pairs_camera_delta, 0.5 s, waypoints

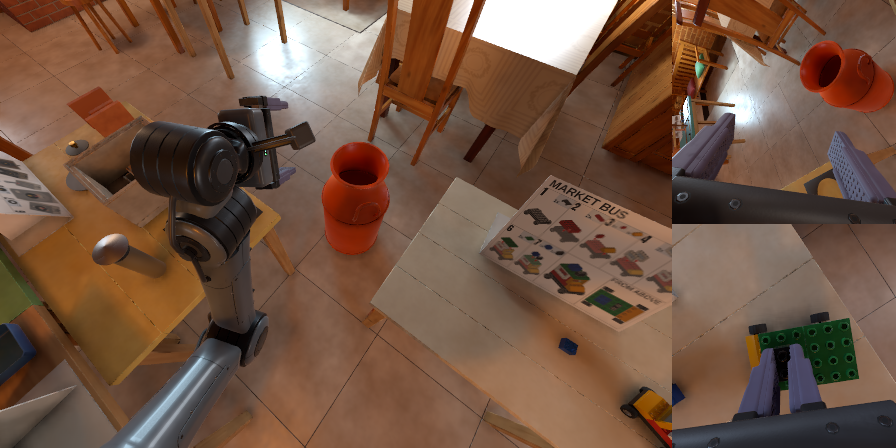R 799 445 539, 29 28 92, 48 79 -39, 15. L -91 -141 424, 23 -41 88, 5 91 41, 94. Base. Camera 799, 0 -44 -90

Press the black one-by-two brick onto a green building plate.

R: rotation rx=-0.1 ry=-0.2 rz=+0.1 grip=+11 | L: position x=-1 y=+0 z=+0 | base forward=+0 left=+0 turn_left=+0.0
